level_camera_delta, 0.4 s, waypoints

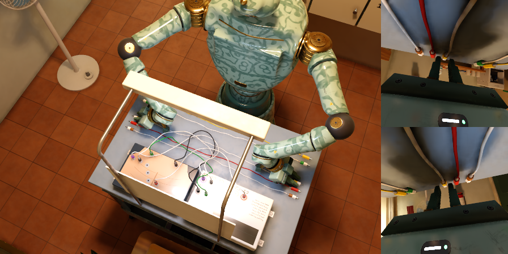R -307 1404 710, -68 67 31, -42 0 -91, 19. L 349 1404 405, 69 65 -31, 42 -1 91, 19. Base. Camera 1429, -5 91 42, 100 5 0

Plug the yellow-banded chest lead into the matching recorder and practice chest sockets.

R500509500500500500500 L501509500500499501500 B500500500
